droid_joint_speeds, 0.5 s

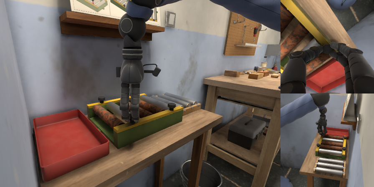R joints 122 9 -112 108 -65 25 72, 648 110 100, 0 -1 -100, -44 90 0, 19, tips 0 -24 176, 15 18 176, -15 17 176. Torso joints 515. Base. Camera 391 475 298, 51 -82 -27, -84 -54 2

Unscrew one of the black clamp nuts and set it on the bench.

[0.14, -0.05, -0.18, 0.02, 0.24, 0.08, -1.83, 0.97, 0.000, 0.000, 0.000, 0.000, 0.000, 0.000, 0.000, 0.000, 0.000, 0.002, 0.000, 0.000, 0.000]
